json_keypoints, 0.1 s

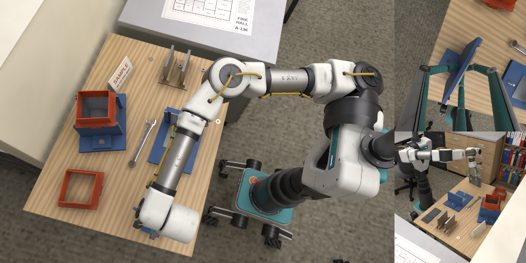R 479 289 60, 26 -2 -97, -6 -100 0, 5, tips 0 -12 198, 4 6 196, -4 6 196. Base. Camera 421 319 987, 2 -37 -93, -95 -31 10
{"arm": {"points": [448.5, 291.5, 175.9, 480.2, 301.8, 60.0, 478.6, 276.6, 60.0], "thumb": [0.0, -12.2, 198.2], "index": [4.0, 6.3, 196.2], "middle": [-4.0, 6.3, 196.2]}, "base": [0.0, 0.0, 0.000]}

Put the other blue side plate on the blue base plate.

{"arm": {"points": [448.1, 291.6, 181.0, 480.9, 318.6, 65.0, 477.2, 260.1, 65.1], "thumb": [0.0, 21.9, 182.3], "index": [-15.9, -21.8, 181.2], "middle": [16.9, -21.9, 181.3]}, "base": [0.0, -0.1, 0.000]}
